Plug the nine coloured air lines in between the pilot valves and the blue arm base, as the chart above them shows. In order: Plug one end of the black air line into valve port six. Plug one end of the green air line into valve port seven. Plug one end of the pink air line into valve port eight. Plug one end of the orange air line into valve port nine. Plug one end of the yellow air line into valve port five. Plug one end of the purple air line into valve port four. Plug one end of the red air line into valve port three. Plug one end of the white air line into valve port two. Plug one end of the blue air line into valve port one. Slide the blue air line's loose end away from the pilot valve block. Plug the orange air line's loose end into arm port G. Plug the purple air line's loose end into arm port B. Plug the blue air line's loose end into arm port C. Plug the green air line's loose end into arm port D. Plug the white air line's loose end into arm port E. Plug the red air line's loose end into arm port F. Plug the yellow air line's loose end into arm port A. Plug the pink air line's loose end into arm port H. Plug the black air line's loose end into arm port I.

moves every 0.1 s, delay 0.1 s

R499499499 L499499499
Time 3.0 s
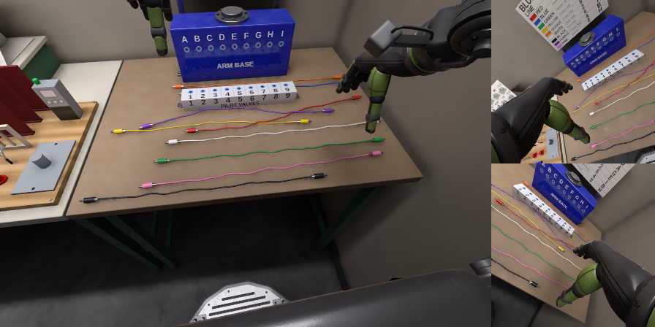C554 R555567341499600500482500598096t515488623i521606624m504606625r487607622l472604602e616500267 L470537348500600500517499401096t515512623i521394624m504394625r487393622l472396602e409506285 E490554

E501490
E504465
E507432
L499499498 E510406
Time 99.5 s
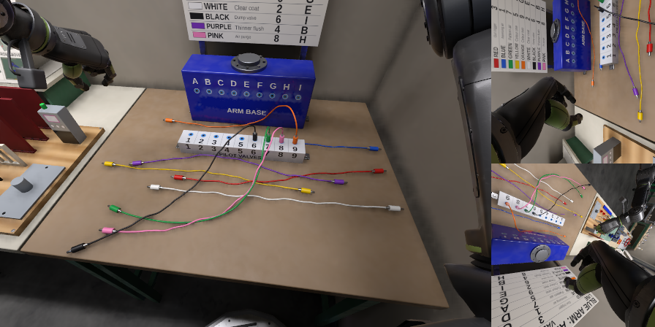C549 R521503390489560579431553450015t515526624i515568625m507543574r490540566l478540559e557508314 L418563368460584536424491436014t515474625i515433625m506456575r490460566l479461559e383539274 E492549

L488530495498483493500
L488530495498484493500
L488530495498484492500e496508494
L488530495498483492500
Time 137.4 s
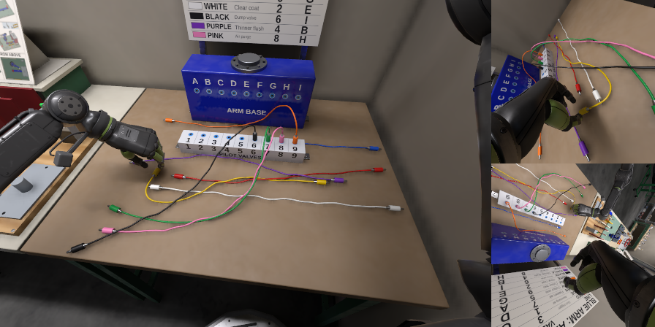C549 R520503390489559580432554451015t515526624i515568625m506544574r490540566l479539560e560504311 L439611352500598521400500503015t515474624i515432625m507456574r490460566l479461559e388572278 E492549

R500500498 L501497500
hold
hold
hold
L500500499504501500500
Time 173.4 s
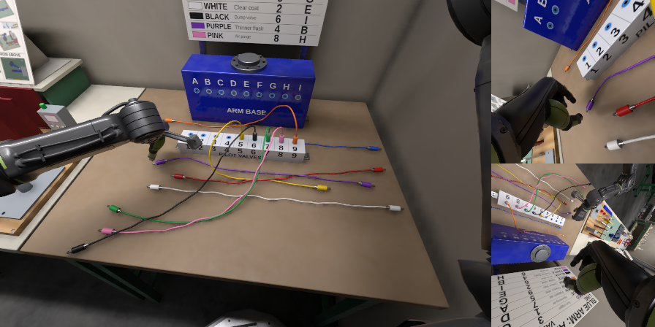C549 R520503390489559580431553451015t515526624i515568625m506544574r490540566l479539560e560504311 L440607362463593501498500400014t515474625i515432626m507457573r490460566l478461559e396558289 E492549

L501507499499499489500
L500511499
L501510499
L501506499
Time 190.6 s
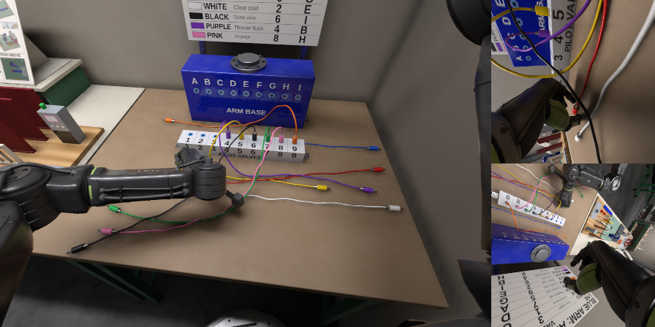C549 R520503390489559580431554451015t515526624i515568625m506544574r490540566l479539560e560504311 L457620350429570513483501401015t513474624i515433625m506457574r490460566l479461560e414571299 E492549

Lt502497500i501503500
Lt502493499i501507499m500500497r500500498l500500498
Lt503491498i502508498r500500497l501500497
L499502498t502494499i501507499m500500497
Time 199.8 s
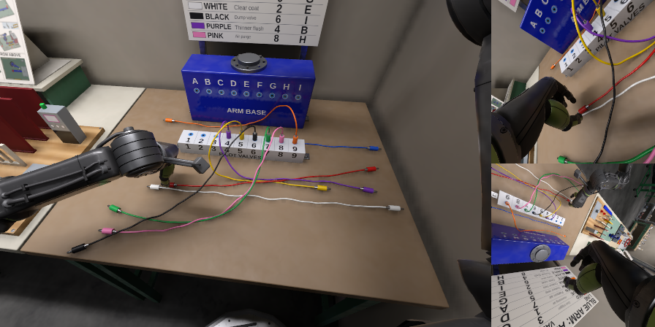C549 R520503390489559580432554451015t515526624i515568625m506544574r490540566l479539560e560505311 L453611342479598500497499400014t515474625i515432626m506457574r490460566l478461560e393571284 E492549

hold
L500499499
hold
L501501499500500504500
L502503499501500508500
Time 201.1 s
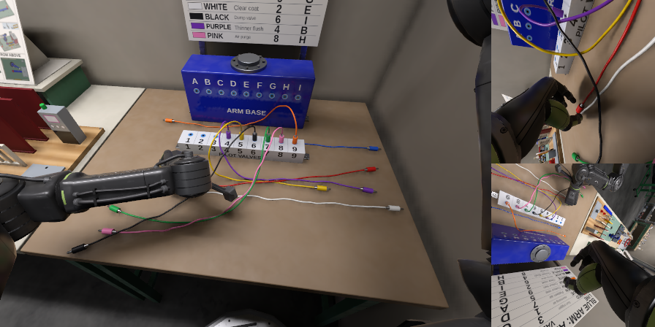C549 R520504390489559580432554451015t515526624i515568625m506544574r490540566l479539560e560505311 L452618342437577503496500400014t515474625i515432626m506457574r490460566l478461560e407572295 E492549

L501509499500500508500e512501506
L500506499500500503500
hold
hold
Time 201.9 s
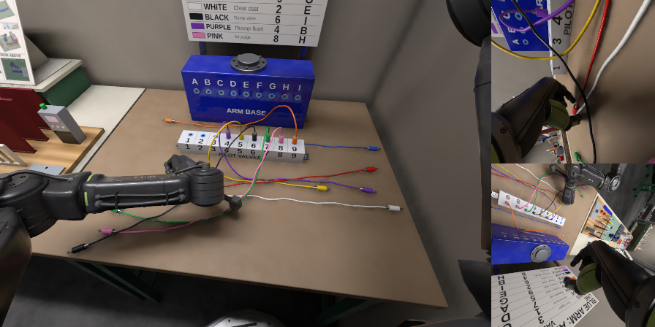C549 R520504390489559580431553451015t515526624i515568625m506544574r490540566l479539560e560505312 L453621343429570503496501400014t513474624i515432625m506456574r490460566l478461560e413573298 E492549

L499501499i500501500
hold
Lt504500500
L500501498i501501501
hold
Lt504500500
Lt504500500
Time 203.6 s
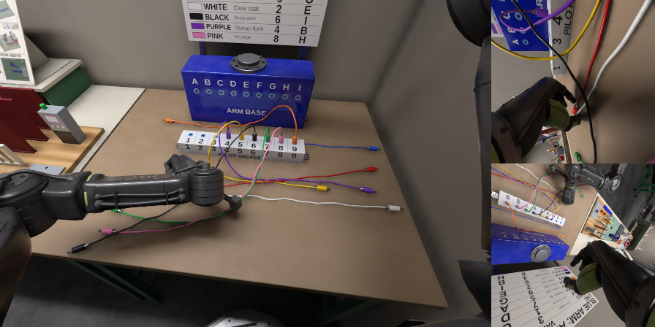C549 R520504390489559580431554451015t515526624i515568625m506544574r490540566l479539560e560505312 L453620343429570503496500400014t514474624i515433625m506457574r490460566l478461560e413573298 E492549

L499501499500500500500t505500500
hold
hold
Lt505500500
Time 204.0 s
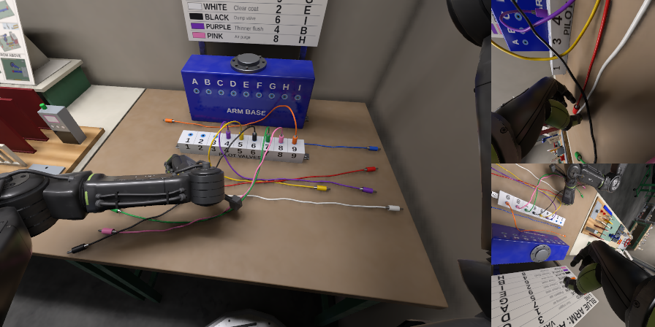C549 R520504390489559580431554451015t515526624i515568625m506544574r490540566l479539560e560505312 L453620343428570503496500400014t515474625i515433625m506457574r490460566l478461560e413573298 E492549

hold
hold
hold
hold
hold
hold
Lt505500500
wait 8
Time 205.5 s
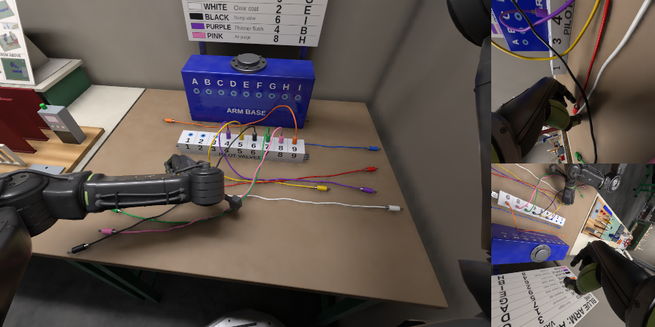C549 R520504390489559580432554451015t515526624i515568625m506544574r490540566l479539560e560505312 L453620343428570503496500400014t515474624i515433625m506457574r490460566l478461560e413573298 E492549

hold
hold
hold
hold
hold
hold
Lt506499500
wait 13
Lt503498500
Lt501494499i500504499m500500498r500500499l501500499
Lt501489497i501509498m500500497r500500497l501500497
Lt502481494i502516495m500500497
Lt504475490i504523491m500500497r500500497
L500500498t503477492m500500497r500500497l500500498
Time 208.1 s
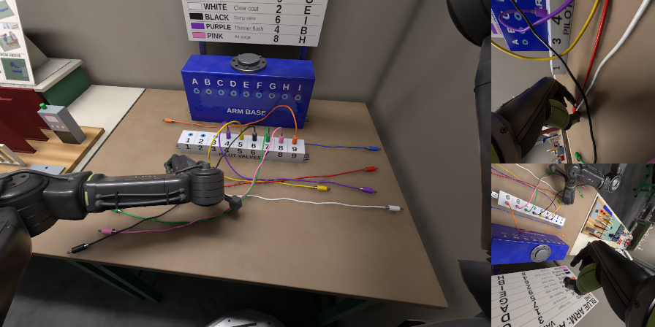C549 R520504390489559580432554451015t515526624i515568625m506544574r490540566l479539560e560505312 L453620343428570503496500400004t515467623i516438624m506456572r490460564l479461557e413573298 E492549

Li502515494m500500497l500500498
Li502515494m500500497r500500497l501499498
Lt502485494i503514494m500500497r500500497l501499498
Lt502482493i503517493m500500497l500499498
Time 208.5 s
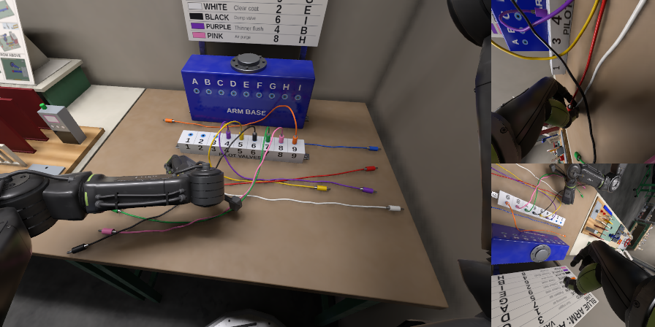C549 R520504390489559580432554451015t515526624i515568625m506544574r490540566l479539560e560505312 L453621343428570503496500400000t515460621i516445622m507456568r490460561l479460555e413573298 E492549

Lt503481492i504519492m500500497r500499497l500500498
Lt503480492m500500497l500500498
Li504520491m500499498l500499498
L499500499t503479491i504520491r499499499
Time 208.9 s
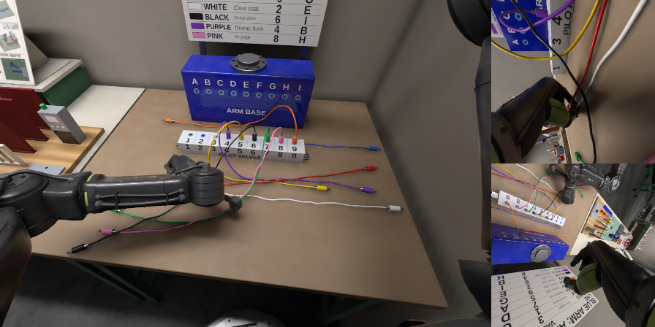C549 R520504390489559580431553451015t515526624i515568625m506544574r490540566l479539560e560505312 L453620343429570503496500400000t515460622i516445623m507456564r491460557l479460552e413573298 E492549

L499499499t503478491m500499499
Lt502483493i503516493m500500501r500499501l500500501
Lt501497498i501503498m500500504r500501504l500500503
Lt500511501i499491501m499501509r500501508l501502507
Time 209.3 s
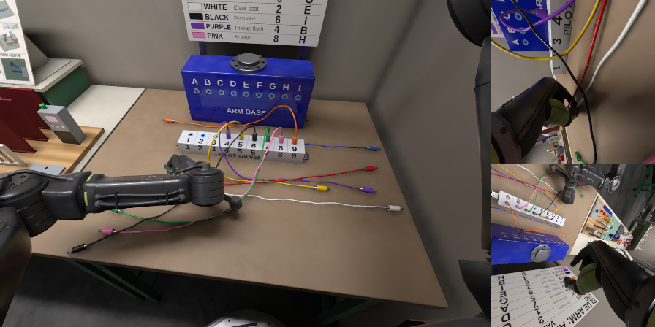C549 R520504390489559580431553451015t515526624i515568625m506544574r490540566l479539560e560505312 L453620343429570503496500400000t515460623i516445624m507455563r490459557l478459551e413573298 E492549

Lt500514502i499488502m500501505
Lt499516502i498486502
Li499489502m500500502r500500502l500500502
Lt500506501i499493501r500500502
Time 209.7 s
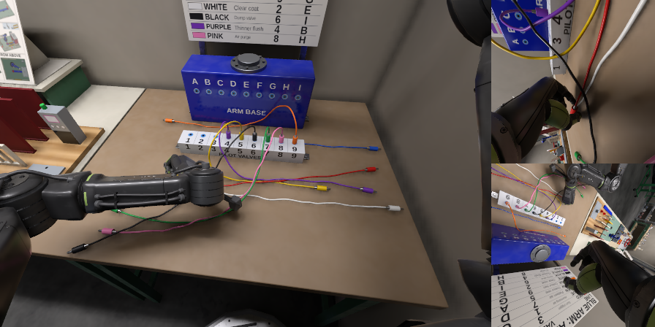C549 R520504390489559580432554451015t515526624i515568625m506544574r490540566l479539560e561505312 L453620343429570503496500400011t515472624i515435625m507456570r490460564l479461558e413573298 E492549

Lt501498501i500498501m499500504
Lt501494500i500505500
Lt501492500i500507500m500500502
Lt501493499i501509499
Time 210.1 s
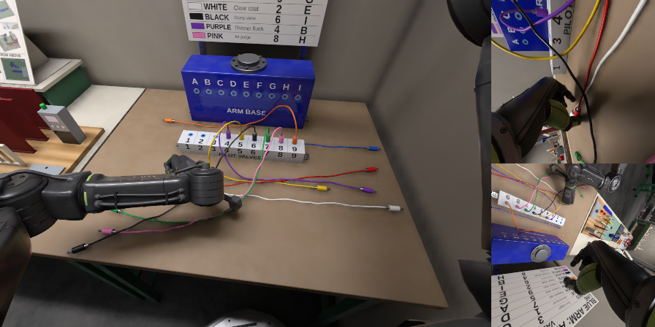C549 R520504390489559580432554451015t515526624i515568625m506544574r490540566l479539560e560505312 L453620342429570503496500400017t514475625i515429626m506457573r490460566l479460559e413573298 E492549

Lt501495500i501508500
Lt501495500i501508500
Li501507500
Lt501500500i501509499
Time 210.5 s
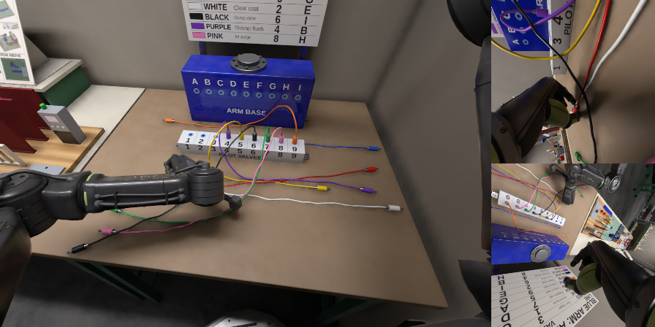C549 R520504390489559580431553451015t515526624i515568625m506544574r490540566l479539560e560505312 L453620343429570503496500400006t515468625i515437627m506457574r490460566l479460559e413573298 E492549

Li501510499
Lt500500499i501510498
Li502511497
Li502511497
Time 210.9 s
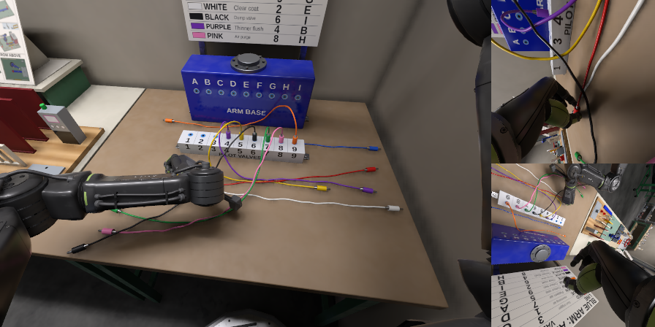C549 R520504390489559580432554451015t515526624i515568625m506544574r490540566l479539560e560505312 L453620343429570503496500400006t515470625i516442627m506457574r490460566l479460559e413573298 E492549

Lt501495499i501506498
Lt502484496i503516495m500500498r500500498l500500499
Lt503473491i505525488m500500497r500500497l500500497
Lt504468488i506531484m500500497r500500497
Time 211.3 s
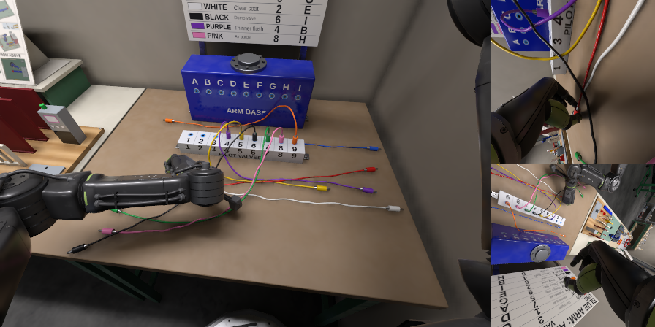C549 R520504390489559580432554451015t515526624i515568625m506544574r490540566l479539560e561505312 L453620343429570503496500400006t514471625i516445626m506456574r490460566l479460559e413573298 E492549

Li506532484m500500497r500500497
Li506530485m500500497r500500497l501499498
Lm500500497r500500497l501499498
Lt508470488i506530485m500500497r500500497l501499498
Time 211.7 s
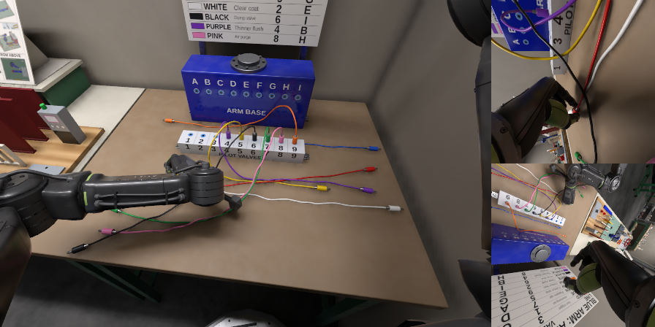C549 R520504390489559580431553451015t515526624i515568625m506544574r490540566l479539560e561505312 L453620343429570503496500400002t510469624i516447626m506456570r490460562l479460556e413573298 E492549

Lt508469488m500500497r500499497l500500498
hold
Li506530484m500500497r500499497l500500498
L499499499
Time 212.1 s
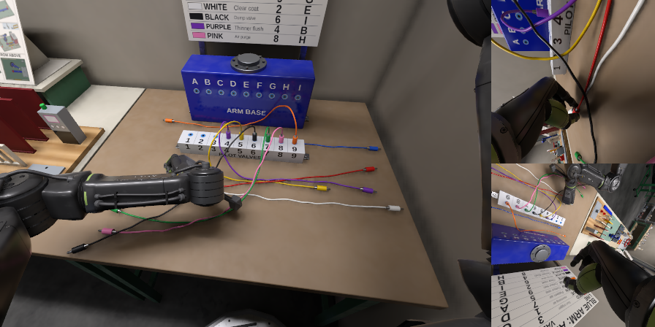C549 R520504390489559580431554451015t515526624i515568625m506544574r490540566l479539560e560505312 L453620343429570503496500400002t509469624i516448626m506456566r490459559l479459553e413573298 E492549

L499495499
L500489498i506529485m500499498r500499499l500499499
L500480499t508477493i504521491l500499499
L500477499t507483496i502515494l500499499
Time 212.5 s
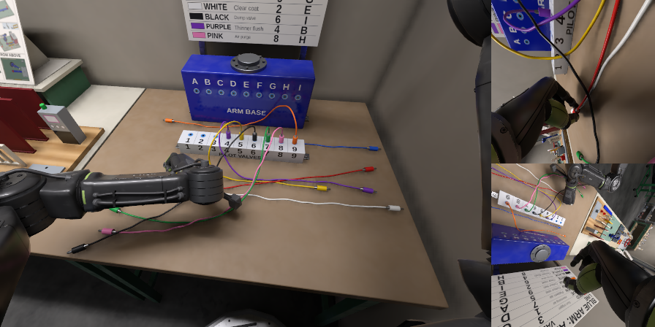C549 R520504390489559580432554451015t515526624i515568625m506544574r490540566l479539560e561505311 L453618342429570503496500400001t508469624i517449626m506456564r490459557l478459552e413572298 E492549

L500481499t508483496r499499499
L500488499
hold
L500497499
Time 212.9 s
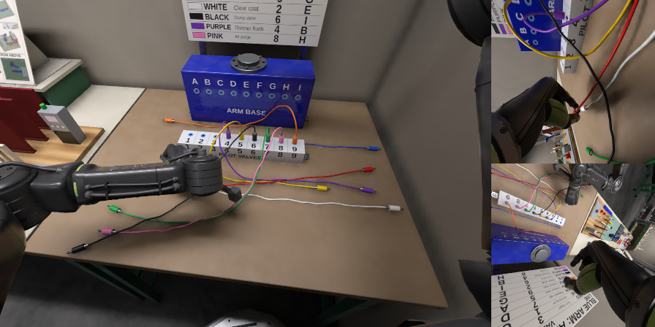C549 R520504390489559580432554451015t515526624i515568625m506544574r490540566l479539560e561505311 L453611342429570503496500400003t510470625i516448626m506455562r490458556l478458551e412569298 E492549

hold
Lt505482495
L500498500500500499500
L501495501500500498500
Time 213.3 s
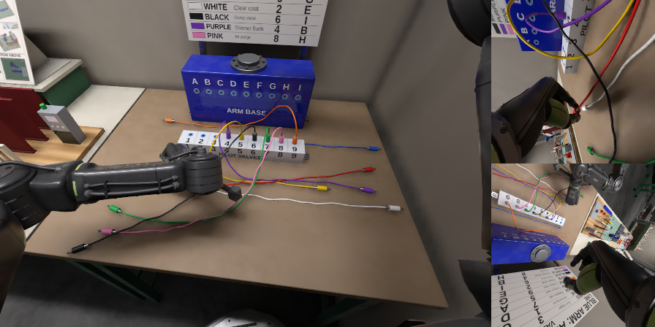C549 R520504390489559580432554451015t515526624i515568625m506544574r490540566l479539560e561505311 L453610342429570503496500400004t511470625i517448626m506455562r490457556l478458551e412569299 E492549

L502491503500500495500
L504489508499501490500
L506488512499501486500e491494497
L507490514499501483500t504482495e491496496
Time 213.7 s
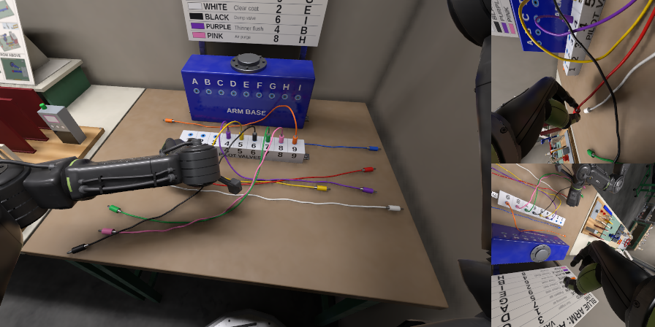C549 R520504390489559580432553451015t515526624i515568625m506544574r490540566l479539560e561505311 L454608345435576503495500400003t510470625i517448626m506455562r490457556l478458551e411568298 E492549

L508491515499501481500e491499495
L508492515498500481500
L508492515499500481500
L508492516499501481500
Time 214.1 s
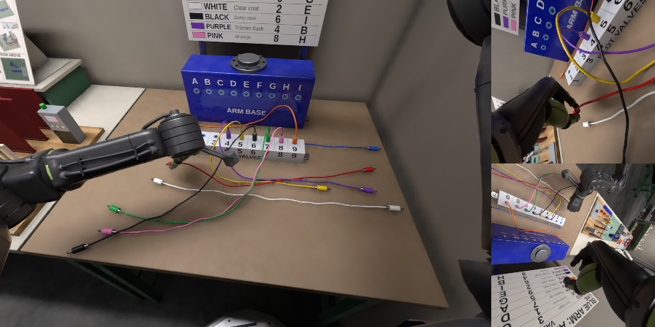C549 R520504390489559580431554451015t515526624i515568625m506544574r490540566l479539560e561505311 L458605351456590501494499400003t510470625i517448626m506455562r490457556l478458551e407567296 E492549

L508492516499501481500
L508493515499501481500i503516494
L508493515499501481500t504482495
L508493516499501481500
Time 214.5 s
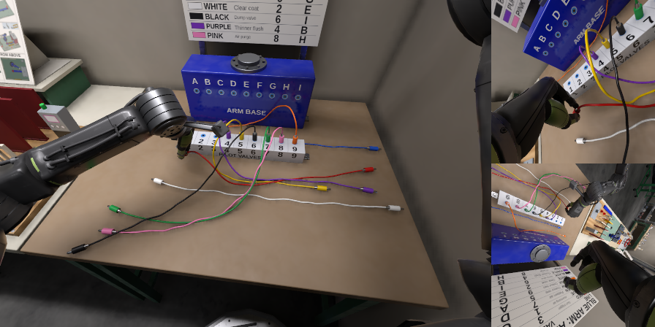C549 R520504390489559580432554451015t515526624i515568625m506544574r490540566l479539560e561505311 L463602358483599499493498400003t510470625i519449626m506455562r490457556l478458551e405569294 E492549

L508493515499501482500t507484496i496513495
L508493515499501482500t511486496i495512494
L508493515499500481500t513488497
L508494516499500481500
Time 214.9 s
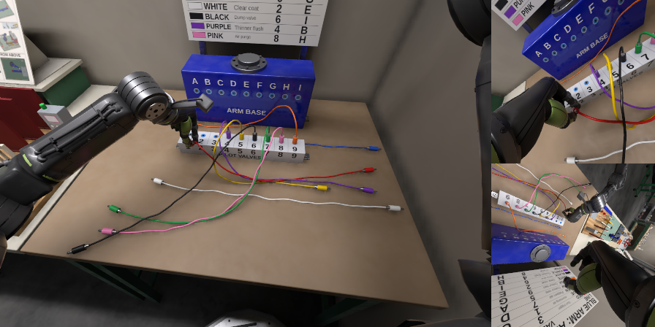C549 R520504390489559580432554451015t515526624i515568625m506544574r490540566l479539560e561505311 L467599365510599497491498400000t504466623i520451625m506455562r490457556l478458551e404572293 E492549

L508494516499501481500t516482496i501510496
L508494515499501481500t516480495i501508496
L509494515499501481500t515479495i500509496e505506501
L509495515499501481500t514480495i499510496
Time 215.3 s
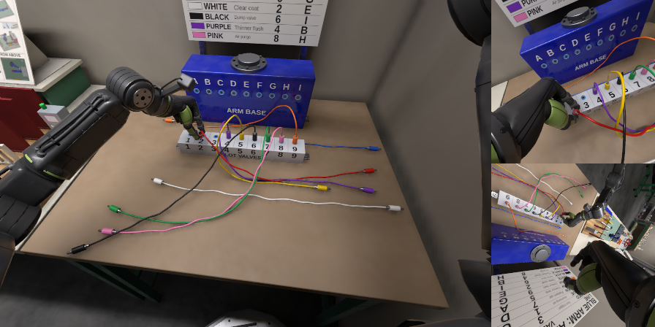C549 R520504390489559580432554451015t515526624i515568625m506544574r490540566l479539560e561505311 L472597372538592495490499401001t506470624i520452625m506455562r490457556l478458551e406575292 E492549

L508495516499500482500t513478494i500514494
L508497515499500483500t509482495i502515494
L508500512499500485500t505482495i500516493
L505507508499500489500i498517493
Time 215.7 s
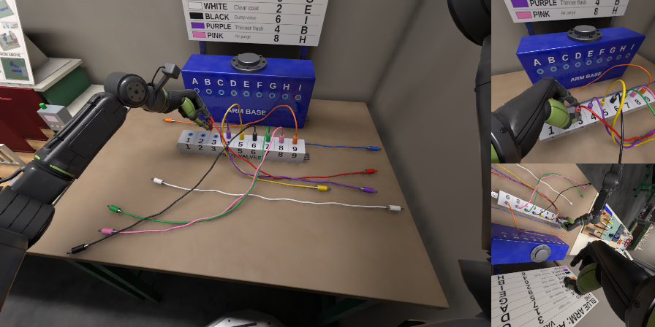C549 R520503390489559580432554451015t515526624i515568625m506544574r490540566l479539560e560504311 L476595379561579493488500401003t513470625i522448626m506455562r490457556l478458551e410578293 E492549

L503512504500500494500t505483495i501517493
L501511500500500497500
L501507499t504482495
L500503499i503516494
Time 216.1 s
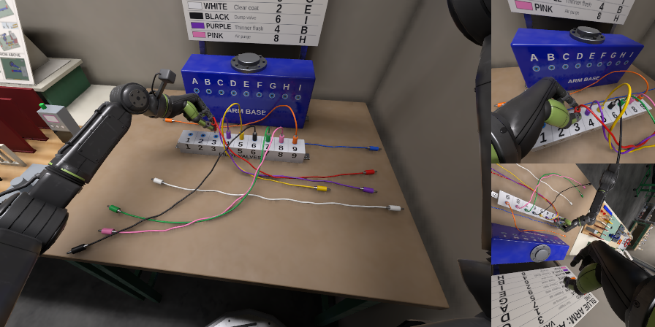C549 R520503390489559580432554451015t515526624i515568625m506544574r490540566l479539560e560504311 L478599382569572492488500401004t513470625i516448626m506455562r490457556l478458551e412582293 E492549

Lt503482495
hold
hold
hold
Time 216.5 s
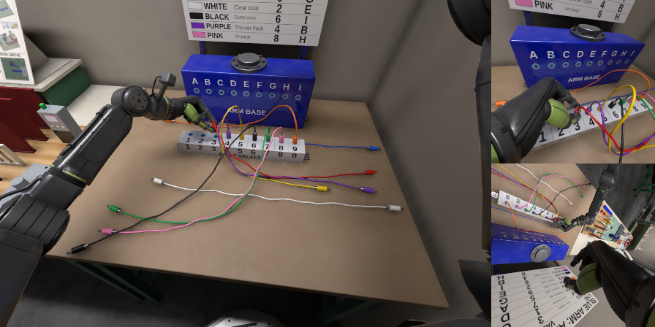C549 R520503390489559580432554451015t515526624i515568625m506544574r490540566l479539560e560504311 L478600382569571492488500401003t511470625i520448626m506455562r490457556l478458551e413583293 E492549

hold
hold
hold
hold
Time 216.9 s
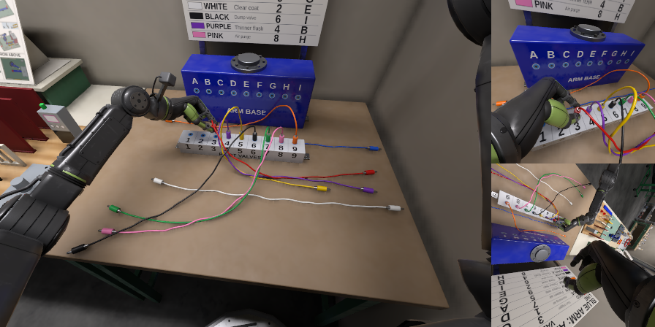C549 R520503390489559580432554451015t515526624i515568625m506544574r490540566l479539560e560504311 L478600382569572492488500401003t511470625i520449626m506455562r490457556l478458551e413583293 E492549

hold
hold
Lt507482495
hold
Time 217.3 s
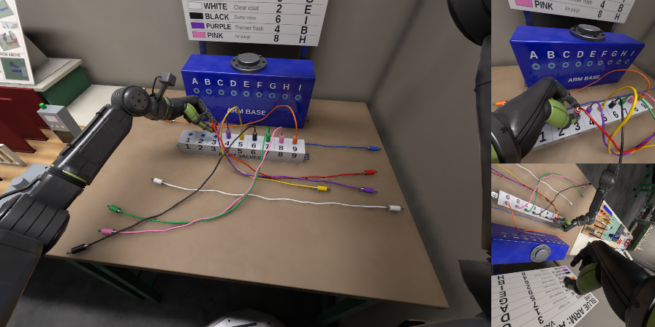C549 R520503390489559580432554451015t515526624i515568625m506544574r490540566l479539560e560504311 L478600382569572492488500401003t511470625i520449626m506455562r490457556l478458551e413583293 E492549

hold
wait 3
L501499501495500503500
L501499503489500507500
L502498504487500508500t508481494i500517493
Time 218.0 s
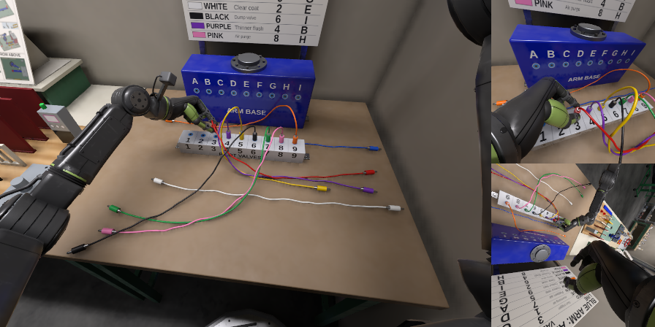C549 R520503390489559580432554451015t515526624i515568625m506544574r490540566l479539560e561504311 L478600382568572490488497401003t511470625i520449626m506455562r490457556l478458551e414582294 E492549

L502498503489500507500
L501499501493500505500t508482495i500515494r500499500
Li501514495
hold
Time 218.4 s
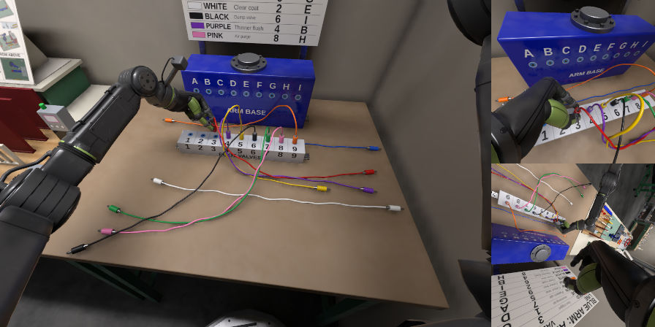C549 R520503390489559580432554451015t515526624i515568625m506544574r490540566l479539560e560504311 L478600383561576478489480403004t511471625i517449625m506455562r490457556l478458551e419574300 E492549

Lt505480495
hold
hold
hold
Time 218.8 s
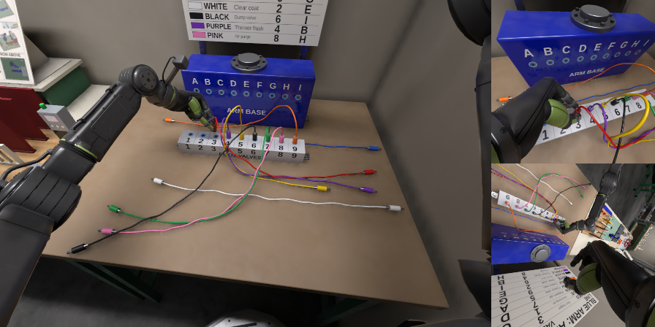C549 R520503390489559580432554451015t515526624i515568625m506544574r490540566l479539560e561504311 L478600383561576477489480403004t513471625i517448626m506455562r490457556l478458551e419574300 E492549

hold
Lt504481494
hold
hold
Lt504482495i503515494
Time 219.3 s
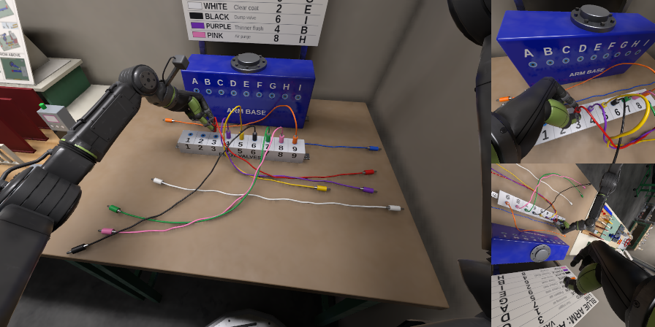C549 R520503390489559580432554451015t515526624i515568625m506544574r490540566l479539560e560504311 L478600383561576478489480403004t512470625i516448626m506455562r490457556l478458551e419574300 E492549

hold
hold
hold
L500498499
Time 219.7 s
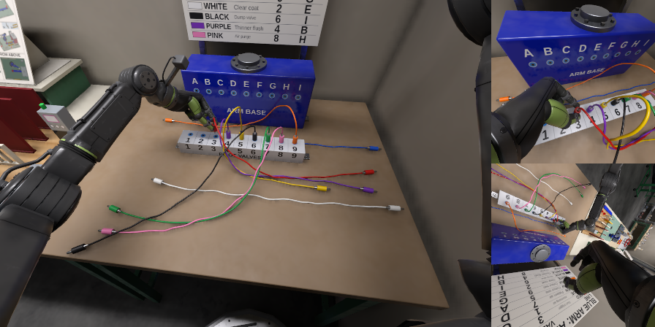C549 R520503390489559580432554451015t515526624i515568625m506544574r490540566l479539560e560504311 L478600383561576478489480403003t511470625i520449626m506455562r490457556l478458551e419574300 E492549

hold
hold
hold
hold
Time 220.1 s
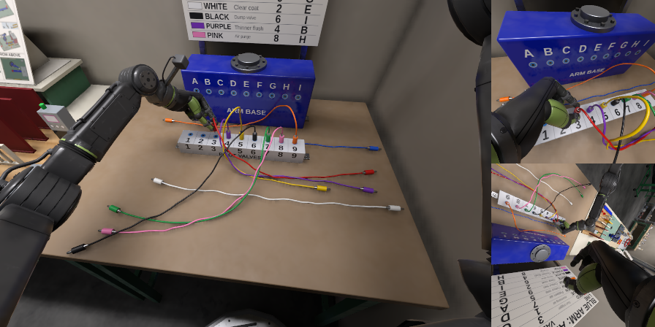C549 R520503390489559580432554451015t515526624i515568625m506544574r490540566l479539560e560504311 L478600384561576478489480403002t510470625i520449626m506455562r490457556l478458551e419574300 E492549

hold
hold
hold
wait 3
L500502499t507482495
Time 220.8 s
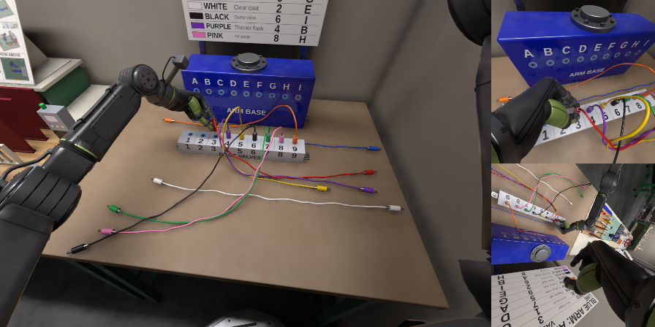C549 R520503390489559580432554451015t515526624i515568625m506544574r490540566l479539560e560504311 L478600384561576478489480403002t510469625i520449626m506455562r490457556l478458551e419574300 E492549

L500504499
L500506498
L500505498
L499504499
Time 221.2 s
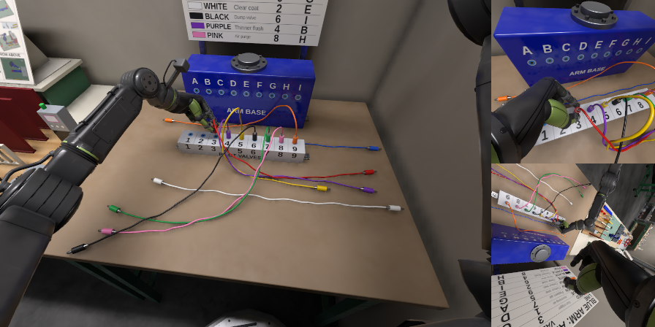C549 R520503390489559580432554451015t515526624i515568625m506544574r490540566l479539560e560504311 L478602383561576478489480403002t510469625i520448626m506455562r490457556l478458551e420575300 E492549

L500503499
L500504498
L500505498t508483495
L500504498
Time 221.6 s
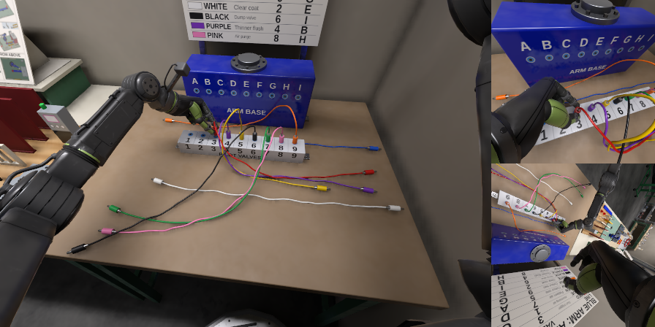C549 R520503390489559580432554451015t515526624i515568625m506544574r490540566l479539560e560504311 L478604383561576478489480403002t510469625i520449626m506455562r490457556l478458551e420576300 E492549

Lt508480494i500518492
Lt508477493i501521491
Lt508474491i502524489
Lt508472490i505526488
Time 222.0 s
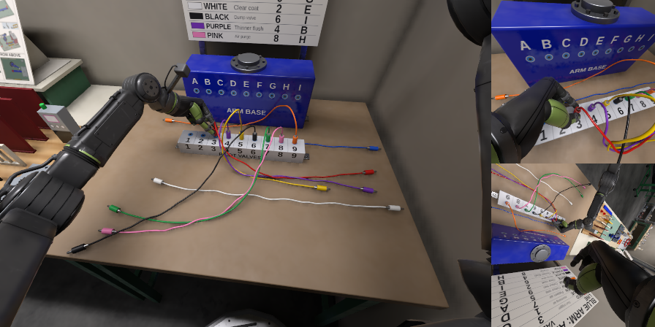C549 R520503390489559580431553451015t515526624i515568625m506544574r490540566l479539560e560504311 L478604384561576478489480403003t511470625i517449626m506455562r490457556l478458551e420576299 E492549

Lt509468487i506527486
Lt509466486i506527486
hold
L499503498
